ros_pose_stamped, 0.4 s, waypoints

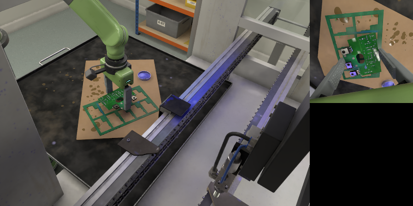R 488 148 47, 0 0 -100, -98 21 0, 89. Camera 918 -303 662, -37 59 -71, 81 58 6
pose: {position: {x: 0.4876, y: 0.1478, z: 0.0471}, orientation: {x: 0.628, y: -0.778, z: 0.001, w: 0.001}}
gripper: {position: 0.0890}

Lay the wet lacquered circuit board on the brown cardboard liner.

pose: {position: {x: 0.3966, y: 0.2121, z: 0.0523}, orientation: {x: 0.628, y: -0.778, z: 0.001, w: 0.001}}
gripper: {position: 0.0849}
